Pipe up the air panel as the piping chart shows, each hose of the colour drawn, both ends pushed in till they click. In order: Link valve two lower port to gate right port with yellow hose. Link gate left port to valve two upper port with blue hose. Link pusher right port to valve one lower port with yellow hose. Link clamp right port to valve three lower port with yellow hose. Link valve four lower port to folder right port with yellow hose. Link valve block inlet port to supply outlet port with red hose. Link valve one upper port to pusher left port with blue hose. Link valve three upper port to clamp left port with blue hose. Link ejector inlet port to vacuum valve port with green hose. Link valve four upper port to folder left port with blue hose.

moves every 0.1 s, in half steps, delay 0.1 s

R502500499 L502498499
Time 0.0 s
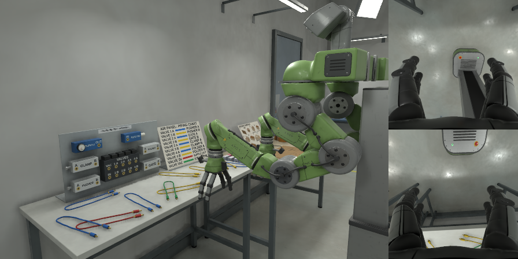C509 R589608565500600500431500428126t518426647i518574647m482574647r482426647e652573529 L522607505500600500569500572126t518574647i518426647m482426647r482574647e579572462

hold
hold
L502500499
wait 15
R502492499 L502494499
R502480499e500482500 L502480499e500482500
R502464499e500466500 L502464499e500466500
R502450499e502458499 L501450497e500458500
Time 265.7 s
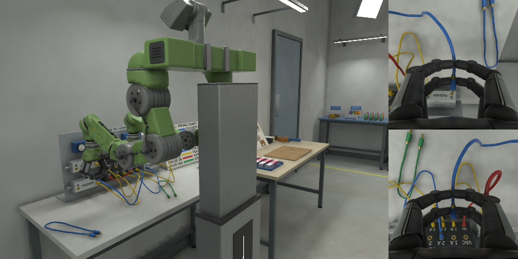C509 R424602581500600500434500425000t518493631i518506631m482512630r482488629e494562559 L387602538500600501435500424000t518508632i518494631m482489630r482512630e443562491

hold
hold
hold
hold
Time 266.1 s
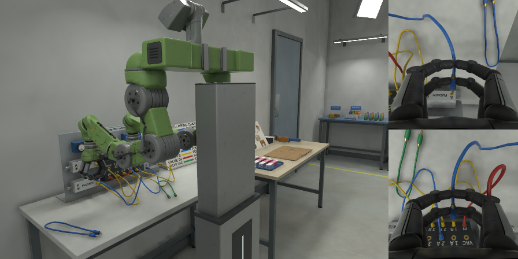C509 R423603582500600499434500425000t518493631i518506631m482512630r482488629e494562559 L386603539500600500435500424000t518508632i518494631m482489630r482512630e443562491

R485492514 L487512511504500498500
R463486534 L467530529508500494500
R439476554 L447550546513500489500
R429474564502500499500 L435562554516500488500
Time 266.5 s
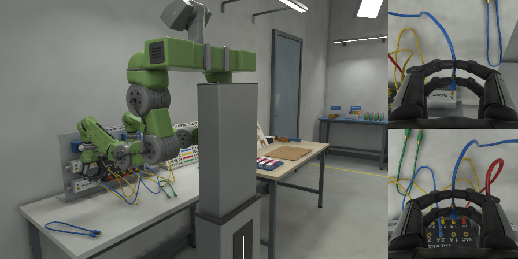C509 R418601586500600499434500425000t518493631i518506631m482512630r482488629e486558563 L382607542503600504435505424000t518508632i518494631m482489630r482512630e437564495

R433484559504500500500 L433564555518500487500
R450502544508500498500 L440560549517500489500
R473524522514500493500 L458552541513500496500
R492542506519498489500 L475544532
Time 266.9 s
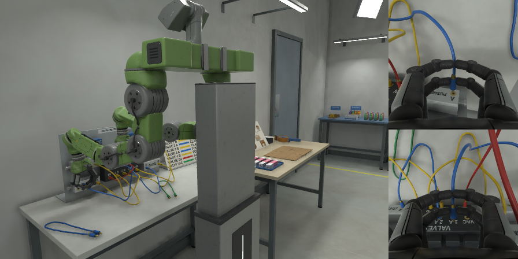C509 R404600597503600503434504425000t518493631i518506631m482512630r482488629e473553568 L368621554513598514436520426000t518508632i518494631m482489630r482512630e423565501

R497550508517498489500 L488532521
R492548515511500495500 L493522517
R489540519 L498512510
R493530517 L500504504
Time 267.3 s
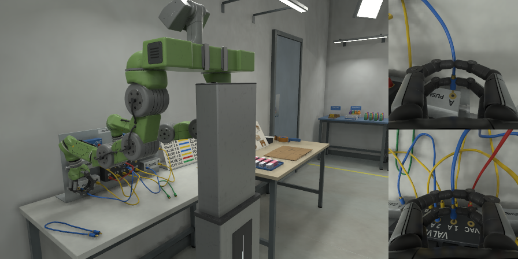C509 R402610600510599512435516425000t518493631i518506631m482512630r482488629e469556568 L365628558513598516436521426000t518508632i518494631m482489630r482512630e421565504

R497514508
R503504501
hold
hold
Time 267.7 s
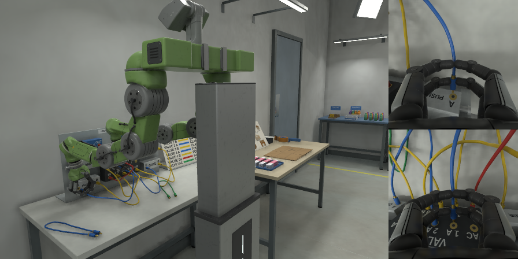C509 R401613602510599512435516425000t518493631i518506631m482512630r482488629e468556569 L365628559512598516436521426000t518508632i518494631m482489630r482512630e421566504

hold
hold
L501500502
hold
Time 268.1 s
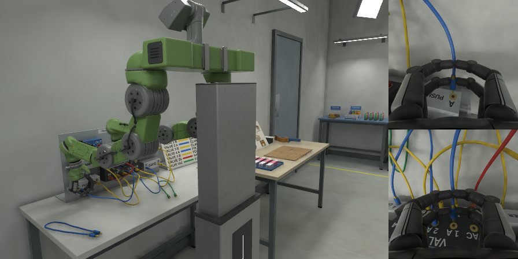C509 R401613602510599513435516425000t518493631i518506631m482512630r482488629e468556569 L365628559512598517436521426000t518508632i518494631m482489630r482512630e421565504

R504498500 L503498501
hold
hold
hold
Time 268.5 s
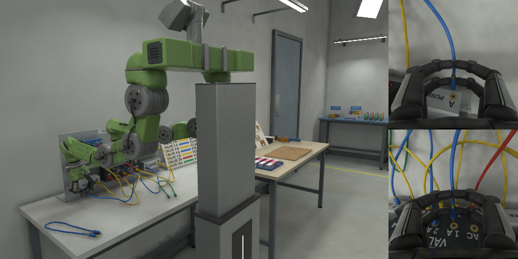C509 R401613602510599513435516425000t518493631i518506631m482512630r482488629e469556569 L365628559512598517436521426000t518508632i518494631m482489630r482512630e421565504

hold
R495500507 L493498508
R487500515 L484500517
R486498516501500502500 L484500517
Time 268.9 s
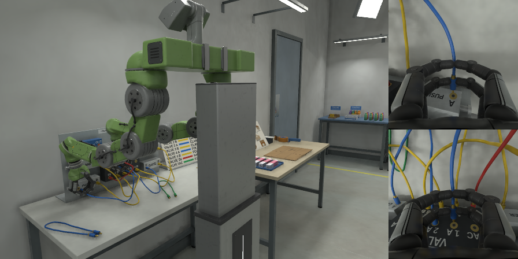C509 R400613603510599513435516425000t518493631i518506631m482512630r482488629e468556569 L364628560512598517436521426000t518508632i518494631m482489630r482512630e420565504

R490498512 L489500510501498502500
R495498504502498504500 L494496505504498503500
R499496503505498506500 L498494505504498505500
R497494504 L496494506
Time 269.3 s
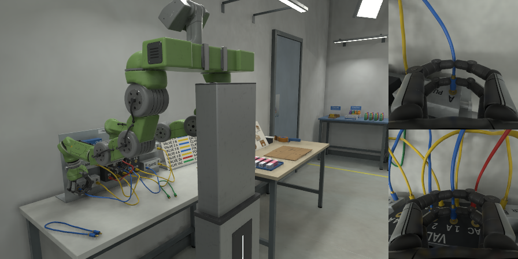C509 R398613605508599514436516425000t518493631i518506631m482512630r482488629e466554570 L361629562512598518436521426000t518508632i518494631m482489630r482512630e417563506

R493494508502500504500 L492494511502500504500
R487492511 L486492513r500469475
R483490515t501522481 L484490517i500532470
R482490518r500528478 L481486520
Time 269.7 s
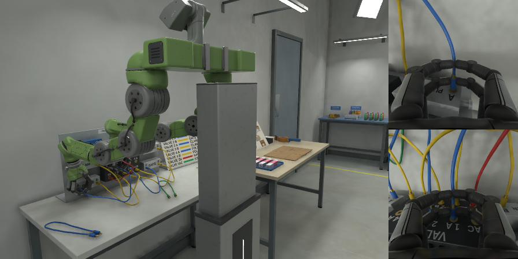C509 R397613606507599515436516425000t518493631i518506631m482512630r482488629e465554571 L360628563510598518436520426000t518508632i518494631m482490630r482512630e416563507

R478488519 L476486523
R480488519i500469471m500471475 L477486522m500530475
Rt500522481r500528477 Lt500477480m500530474r500469474
hold
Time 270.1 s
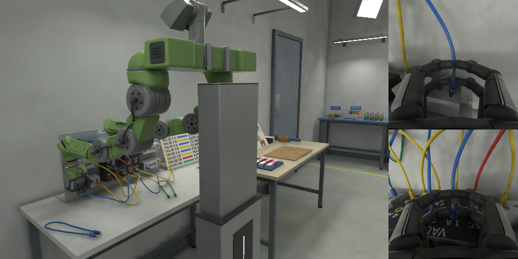C509 R395613607507599515436516425000t519493631i518506631m482512631r482488630e463551572 L359628564511598518436520426000t518508632i518494631m482490631r482512631e414561509

R488492512 L486490516
R495496504 L492494511
R502500499 L500498504
R504500498 L500498504
L500498504
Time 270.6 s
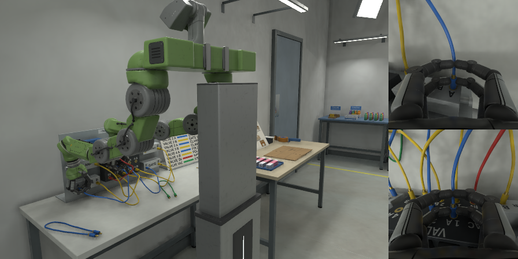C509 R395613607506599515435516425000t519493631i518506631m482512631r482488630e464553571 L359628564510598518436520426000t518508632i518494631m482490630r482512631e415562508

hold
hold
hold
hold
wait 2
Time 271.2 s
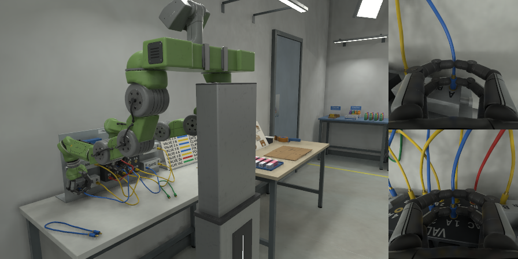C509 R395613607506599515435515425000t519493631i518506631m482512631r482488630e465553571 L359628564510598518436520426000t518508632i518494631m482490630r482512630e416562507

R504498498t500520483i500471474m500473477r500526479 Lt500479482i500529474m500528478r500471478
Rt500509491i500485487m500484488r500516490 L501496502t500489490i500516487m500516489r500483489
Rt500496498i500503497m500498498r500502499 Lt500503497i500498497m500501498r500498498
Rt500491499i500510499m500504500r500496501 Lt500508498i500490499m500495500r500504500
R504496500t500490500i500511500m500505500r500495501 Lt500508499i500489499m500494500r500505500
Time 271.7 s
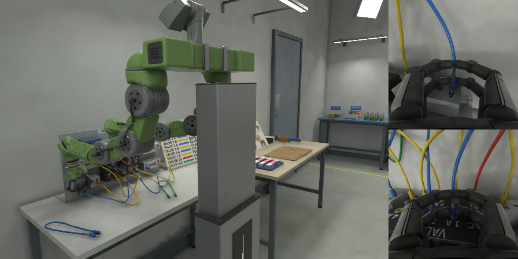C509 R396613606506599515435515425001t519491630i518508630m482512630r482488630e465553571 L359628564510598519436520426000t518510630i518493630m482489630r482512630e416563507

R505494497i500510501m500505500r500495500 L502494499t500507501i500489501m500494500r500505500
R508482494t500498500i500504500r500497500 L509482491t500502500i500496500m500497500r500503500
R512468488497500504500i500500501m500501500r500499500e505506497 L514468482t500501500i500498500m500498500
R515454486490500507500i500499500m500499500r500501500 L526454472496500502500t500504500i500496500m500496500r500504500
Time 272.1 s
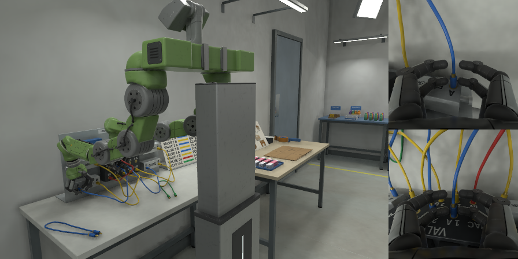C509 R396611606506599515435515425019t519483630i518517630m482517630r482483630e466554570 L359627564510598519436521426018t518517630i518483630m482483630r482517630e417563507

R516442488483500511500t500498500i500502500m500502500r500498500 L538444464489500505500
R513426494480500510500t500496500i500504500m500504500r500496500 L549434459480502510500
R507414501482500504500 L553430459473502513500
R504400503488500499500 L541446471476500510500
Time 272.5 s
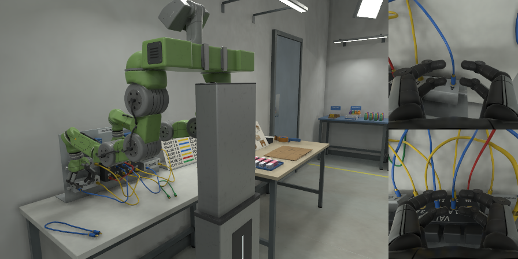C509 R398597603499600504435502424022t519481630i518519631m482519630r482481631e469549573 L367613555504599510435510425026t518521630i518479630m482479630r482521630e427562502

R501390502 L525468483485500505500
R500386500 L509486491
R501390497
R503408496 L504498498497500499500
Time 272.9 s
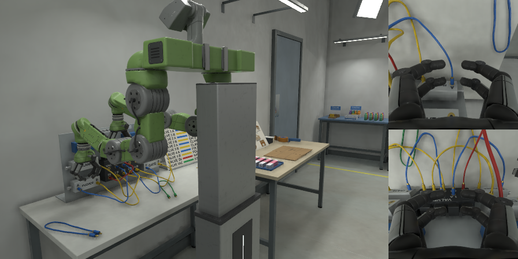C509 R398577604500600501435500424025t519480630i518521631m482521630r482479631e467537574 L372608551500600501435500424026t518521630i518479630m482479630r482521630e430561502

R504432498
R504462500
R504486500498500501500
L502498499
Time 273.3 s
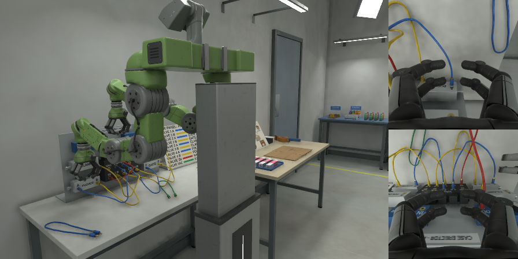C509 R398563603500600500435500424025t519480630i518521631m482521630r482479631e466524575 L372608551500600500435500424026t518521630i518479630m482479630r482521630e430561502

hold
hold
hold
hold
L504498498
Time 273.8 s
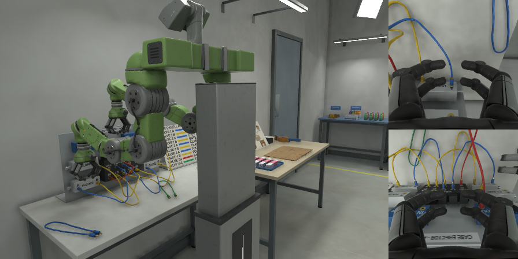C509 R398563603500600500435500424025t519480630i518521631m482521630r482479631e466524575 L372608551500600500435500424026t518521630i518479630m482479630r482521630e430560502

hold
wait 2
B500503500
B498513500
B496526500
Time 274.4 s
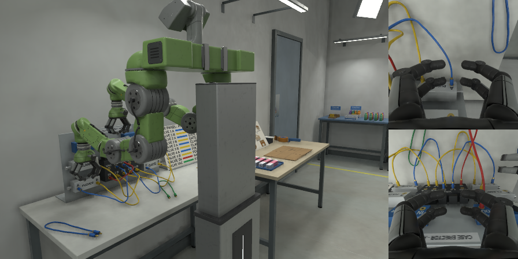C509 R398563603499600500435499424025t519480630i518521631m482521630r482479631e465524573 L372607551500600500435500424026t518521630i518479630m482479630r482521630e429561500

L498498492502500499500 B494538500
B492547501
B491551501
B492551501
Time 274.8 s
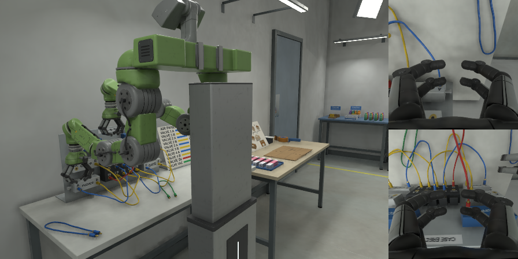C509 R389563588499600500435499424025t519480630i518521631m482521630r482479631e455524556 L363607536500600500435500424026t518521630i518479630m482479630r482521630e419561484

B493546500
B494537500
B496524500
B498511500
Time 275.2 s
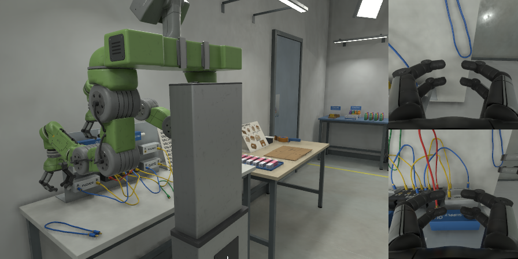C509 R378563571500600500435500424025t519480630i518521631m482521630r482479631e447525543 L352608519501600501435501424026t518521630i518479630m482479630r482521630e411560470

hold
hold
R504498500
L499500494
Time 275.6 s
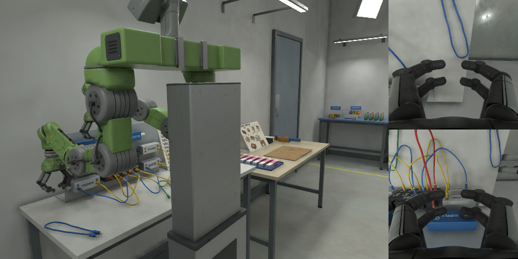C509 R379563572499600500435499424025t519480630i518521631m482521630r482479631e447524542 L353607520500600500435500424026t518521630i518479630m482479630r482521630e410560470

hold
hold
hold
hold
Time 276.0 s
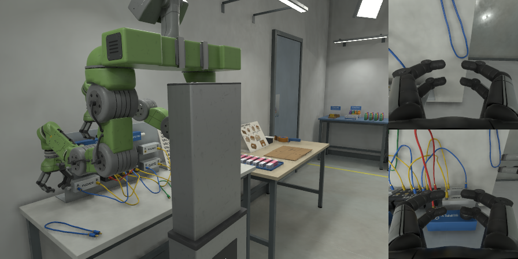C509 R378563570500600500435500424025t519480630i518521631m482521630r482479631e447524542 L352608518500600500435500424026t518521630i518479630m482479630r482521630e410561470

hold
hold
L504498494500484500500
L505498487500464500500
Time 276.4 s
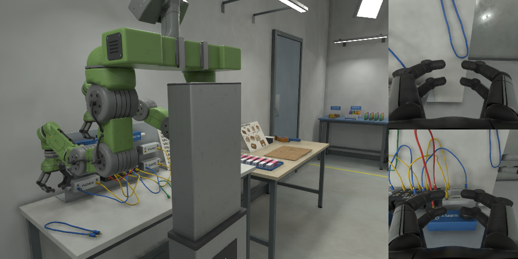C509 R378563571500600500435500424025t519480630i518521631m482521630r482479631e447524542 L352607519500600500435500424026t518521630i518479630m482479630r482521630e410561470

L506498481500444500500
L509498478500428500500
L511498477500420500500
R505500497t500502501i500497500m500497500r500503500 L509498478500420500500
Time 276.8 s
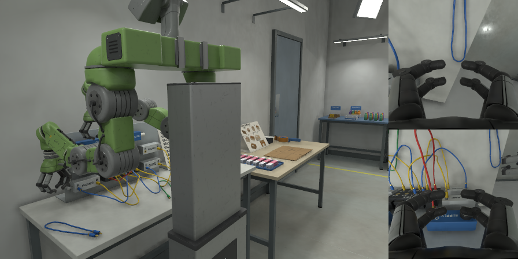C509 R378563571500600500435500424025t519480630i518521631m482521630r482479631e447524542 L353607515500600500475500403026t518521630i518479630m482479630r482521630e413559466

R506508490500504500500t500504499i500495498m500495498r500505498 L509498478500422500500
R507520477501512502500t500502500i500498500m500498500r500502500 L509498478500422500500
R509542455501524502500t500504499i500495498m500495498r500505498 L509498478500422500500
R515562435503532501500t500507497i500490495m500491495r500510495 L508498476499420498500
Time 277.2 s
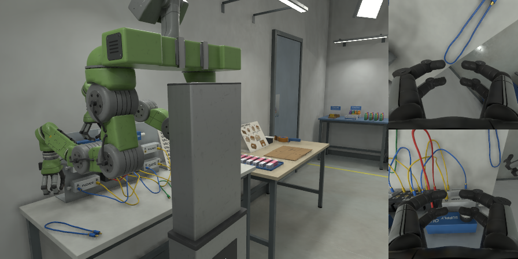C509 R379566568499600500430499428019t519482630i518517630m482517630r482483630e449529539 L355607510500600501533501406026t518521630i518479630m482479630r482521630e416556463

R517572425503536501500t500499501i500501501m500501501r500499501 L508498476499420498500e508492489
R516572423504538503500 L510498475500420500500
R516572423503538501500 L511498477498420501500
R517572425501538502500i500503501 L509496478498420501500
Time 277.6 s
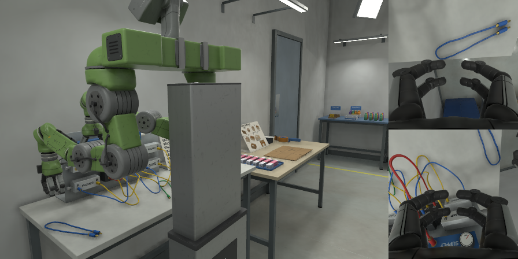C509 R381579554498600503416500446015t519484630i518515630m482515629r482485629e454538532 L356607506500600501575500434026t518521630i518479630m482479630r482521630e418555460

R515574426501538502500 L509498478500420500500
R515574426503538501500 L509498478500420500500
R517574425503538501500 L509498478500418500500
R517572425503538501500e520542468 L509498478500420500500
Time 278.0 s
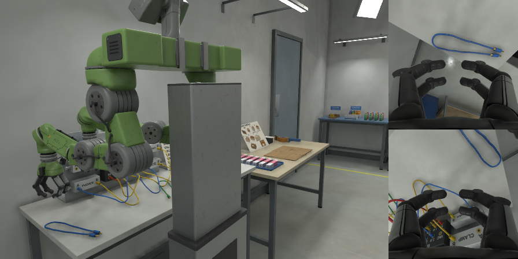C509 R384595538499600505404500472020t519482631i518518631m482518631r482482631e460547524 L358607501500600500599500488026t518521630i518479630m482479630r482521630e421552457

R515570426503538501500 L509498478500422500500
R516570428503536501500 L509498478500422500500
R516572428503536501500 L509498478499422498500
R515572426503538501500 L509498478499420498500
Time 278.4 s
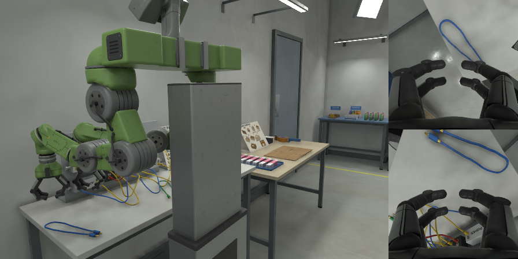C509 R388613520501600508400500503020t519482631i518518631m482518631r482482631e465556515 L359607496500600500586500551026t518521630i518479630m482479630r482521630e424554454

R514572424503538501500 L509498478500420500500
R514568429503536501500 L509498478498422501500
R512552443501528502500 L509498482498436501500
R508534463500518500500 L507498488500454500500
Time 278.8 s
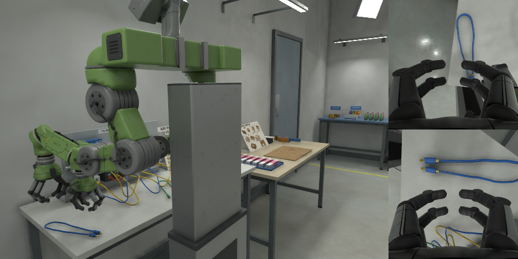C509 R390626507503599510404500528020t519482631i518518631m482518631r482482631e465559511 L361607491500600500550500587026t518521630i518479630m482479630r482521630e426555452

R507516483498510501500 L504498494500476500500
R505506496
hold
R503498501 L504498500500500500500
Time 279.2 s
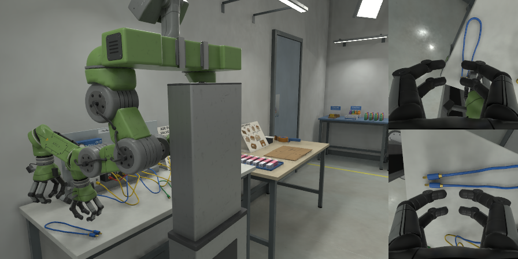C509 R391631502504599510407500537020t519482631i518518631m482518631r482482631e465560509 L361607490500600500530500595026t518521630i518479630m482479630r482521630e427556451

L504498500
hold
R502500499
R503514501
R503528501500498500500
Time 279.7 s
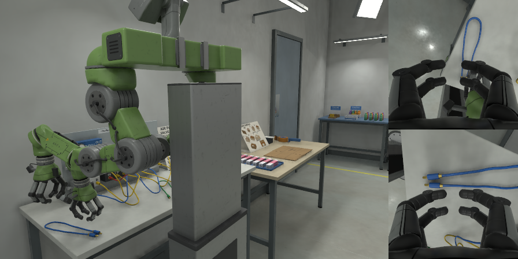C509 R391631501504599510407500536020t519482631i518518631m482518631r482482631e465560509 L361606490500600500530500595026t518521630i518479630m482479630r482521630e427556451

R504542500
R504548498
R504544498
R503532501501500502500
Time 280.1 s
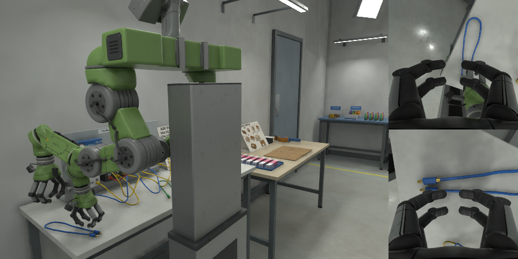C509 R392641501504599510407501536020t519482631i518518631m482518631r482482631e463563508 L361607490500600500530500595026t518521630i518479630m482479630r482521630e427556451

R504518505
R508508512
R512502525
R517500534
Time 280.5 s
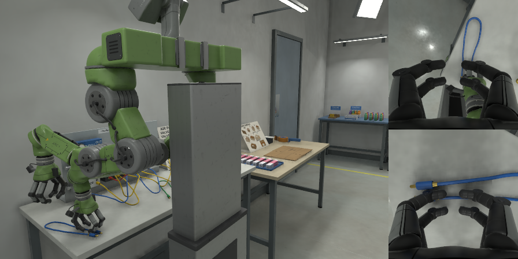C509 R392644502504599510407500536020t519482631i518518631m482518631r482482631e464564509 L361607490500600500530500595026t518521630i518479630m482479630r482521630e427556451

R515492531
R511482519500502500500t500498500i500502500m500502500r500498500
R507470505500512500500t500497500i500503500m500503500r500497500
R503462496498526501500
